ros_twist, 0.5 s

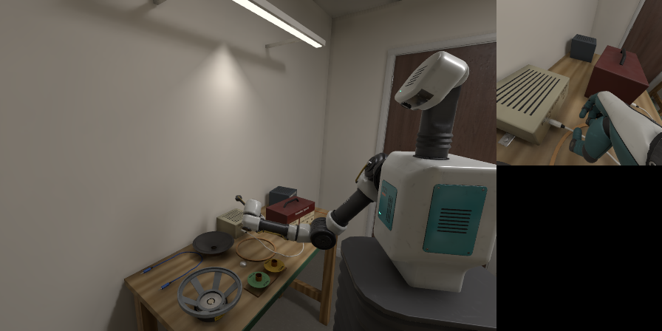R 500 -476 72, 36 -21 -91, -51 -86 0, 10, tips 17 29 106, 18 65 108, 6 44 74, -10 40 66, -21 39 60. Base. Camera 326 591 646, 17 -96 -22, -98 -18 0

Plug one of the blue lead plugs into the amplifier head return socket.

twist: {linear: {x: 0.043, y: 0.075, z: 0.076}, angular: {x: 0.07, y: -0.01, z: 0.63}}
gripper: {position: 0.010}
thumb: {thumb_x: 0.000, thumb_y: 0.000, thumb_z: 0.000}
index: {index_x: 0.000, index_y: 0.000, index_z: 0.000}
middle: {middle_x: 0.000, middle_y: 0.000, middle_z: 0.000}
ring: {ring_x: 0.000, ring_y: 0.000, ring_z: 0.000}
little: {little_x: 0.000, little_y: 0.000, little_z: 0.000}
cmd_vel: {linear: {x: 0.000, y: 0.000}, angular: {z: 0.000}}
